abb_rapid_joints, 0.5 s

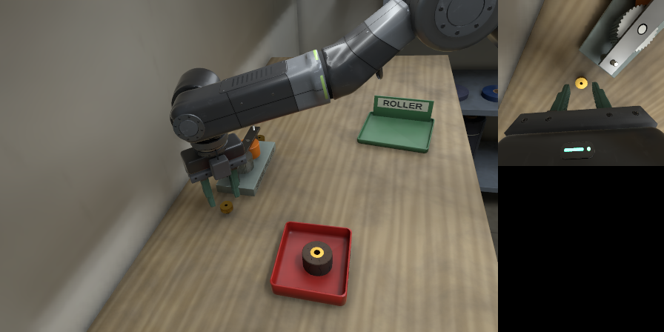R joints -18 66 36 0 78 -116, 762 164 48, 0 0 -100, -72 -70 0, 42. Torso joints 415. Base. Camera 461 625 526, 36 -71 -61, -93 -35 -14
MoveAbsJ [-18.4,66.1,35.6,-0.2,78.1,-115.7], vmax, fine, tool0;
g_MoveTo 42.4;
Set_torso [414.8];
Set_base [0.0,0.0,0.0];

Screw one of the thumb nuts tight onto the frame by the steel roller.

MoveAbsJ [-18.4,68.0,36.9,-0.3,74.9,-116.2], vmax, fine, tool0;
